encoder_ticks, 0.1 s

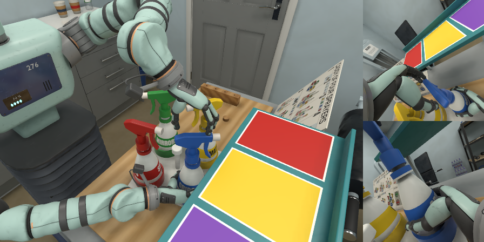R joints 60 18 -59 65 31 -4 105, 605 123 70, 1 97 -24, 100 -1 1, 68, tips 18 2 104, 22 82 105, 7 81 105. L joints 118 48 -92 85 109 -98 117, 604 115 279, -1 -1 -100, -91 -42 1, 57, tips 13 -4 104, 20 -75 106, 5 -74 105. Torso joints 229. Base. Camera 792 -189 607, -44 61 -66, 82 57 -2
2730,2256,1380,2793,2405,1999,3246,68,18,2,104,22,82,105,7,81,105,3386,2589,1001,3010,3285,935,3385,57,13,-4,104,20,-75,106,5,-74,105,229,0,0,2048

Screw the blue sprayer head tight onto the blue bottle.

2731,2253,1372,2783,2409,2005,3248,53,16,38,99,19,66,107,5,63,104,3463,2461,871,2858,3493,766,3698,58,13,-4,104,19,-75,106,5,-74,105,228,0,0,2048
